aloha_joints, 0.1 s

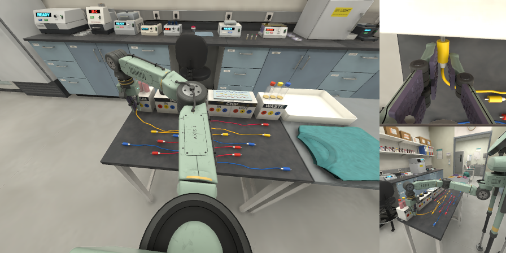R joints 0 100 -86 66 97 -98 64, 757 344 68, 0 0 -100, 4 -100 0, 12. Torso joints 580. Base. Head 5 47. Camera 235 7 509, 68 6 -73, 9 -100 0
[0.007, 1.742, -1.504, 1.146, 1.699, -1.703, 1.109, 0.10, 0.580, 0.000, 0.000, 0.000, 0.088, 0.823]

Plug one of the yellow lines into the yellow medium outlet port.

[0.006, 1.732, -1.508, 1.143, 1.692, -1.695, 1.156, 0.00, 0.580, 0.000, 0.000, 0.000, 0.087, 0.823]
